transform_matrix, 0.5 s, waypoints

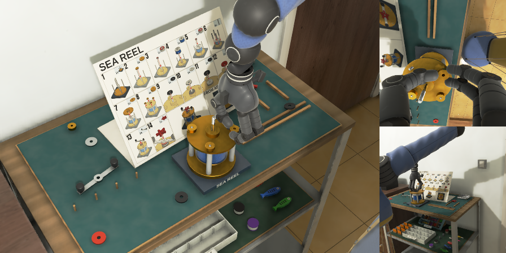R 578 -79 147, 0 0 -100, -99 12 0, 14, tips 0 -20 158, 15 17 160, -15 15 160. Base. Camera 54 594 1039, 49 -49 -72, -70 -72 1
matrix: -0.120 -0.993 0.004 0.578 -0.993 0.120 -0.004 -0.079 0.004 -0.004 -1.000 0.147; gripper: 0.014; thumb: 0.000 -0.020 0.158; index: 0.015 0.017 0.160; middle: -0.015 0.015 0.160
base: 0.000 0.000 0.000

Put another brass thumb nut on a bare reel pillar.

matrix: -0.120 -0.993 0.003 0.578 -0.993 0.120 -0.004 -0.079 0.004 -0.004 -1.000 0.135; gripper: 0.001; thumb: 0.000 -0.016 0.157; index: 0.015 0.011 0.157; middle: -0.015 0.013 0.159
